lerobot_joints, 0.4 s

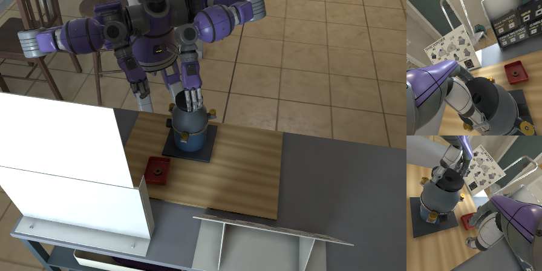R joints 149 68 -95 139 84 -79 63, 403 -174 254, 0 1 -100, 98 17 0, 27, tips 15 26 124, 24 68 125, 6 68 125, -10 40 66. L joints 142 23 -97 107 78 -76 78, 503 -26 250, -1 0 -100, -99 17 1, 92, tips 15 9 124, 22 -97 125, 4 -98 125, -13 -92 122. Torso joints 424. Base. Camera 1389 -337 1148, -60 25 -76, 38 93 1
{"right_j1.pos": 148.8, "right_j2.pos": 67.8, "right_j3.pos": -95.3, "right_j4.pos": 138.9, "right_j5.pos": 83.7, "right_j6.pos": -79.1, "right_j7.pos": 63.5, "right_grip.pos": 28, "right_thumb_x.pos": 15.0, "right_thumb_y.pos": 26.3, "right_thumb_z.pos": 124.2, "right_index_x.pos": 23.5, "right_index_y.pos": 67.8, "right_index_z.pos": 125.5, "right_middle_x.pos": 6.3, "right_middle_y.pos": 68.0, "right_middle_z.pos": 125.0, "right_ring_x.pos": -10.3, "right_ring_y.pos": 40.2, "right_ring_z.pos": 65.5, "left_j1.pos": 142.4, "left_j2.pos": 23.2, "left_j3.pos": -97.3, "left_j4.pos": 107.4, "left_j5.pos": 77.7, "left_j6.pos": -76.1, "left_j7.pos": 77.8, "left_grip.pos": 96, "left_thumb_x.pos": 15.1, "left_thumb_y.pos": 9.2, "left_thumb_z.pos": 123.9, "left_index_x.pos": 21.9, "left_index_y.pos": -96.6, "left_index_z.pos": 125.4, "left_middle_x.pos": 4.2, "left_middle_y.pos": -98.4, "left_middle_z.pos": 125.2, "left_ring_x.pos": -12.5, "left_ring_y.pos": -92.2, "left_ring_z.pos": 121.7, "t1.pos": 423.5, "forward.pos": 0.0, "left.pos": 0.0, "turn_left.pos": 0.0}

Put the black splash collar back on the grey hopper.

{"right_j1.pos": 148.8, "right_j2.pos": 67.8, "right_j3.pos": -95.3, "right_j4.pos": 138.9, "right_j5.pos": 83.7, "right_j6.pos": -79.1, "right_j7.pos": 63.5, "right_grip.pos": 27, "right_thumb_x.pos": 15.4, "right_thumb_y.pos": 26.1, "right_thumb_z.pos": 125.0, "right_index_x.pos": 23.3, "right_index_y.pos": 67.1, "right_index_z.pos": 124.8, "right_middle_x.pos": 6.4, "right_middle_y.pos": 67.2, "right_middle_z.pos": 125.5, "right_ring_x.pos": -10.3, "right_ring_y.pos": 40.2, "right_ring_z.pos": 64.9, "left_j1.pos": 141.7, "left_j2.pos": 23.1, "left_j3.pos": -97.8, "left_j4.pos": 107.6, "left_j5.pos": 77.0, "left_j6.pos": -76.0, "left_j7.pos": 78.1, "left_grip.pos": 80, "left_thumb_x.pos": 17.1, "left_thumb_y.pos": -44.8, "left_thumb_z.pos": 122.9, "left_index_x.pos": 18.9, "left_index_y.pos": -64.6, "left_index_z.pos": 124.4, "left_middle_x.pos": 5.5, "left_middle_y.pos": -81.2, "left_middle_z.pos": 124.2, "left_ring_x.pos": -11.7, "left_ring_y.pos": -86.6, "left_ring_z.pos": 122.1, "t1.pos": 423.5, "forward.pos": -0.1, "left.pos": 0.1, "turn_left.pos": 0.0}
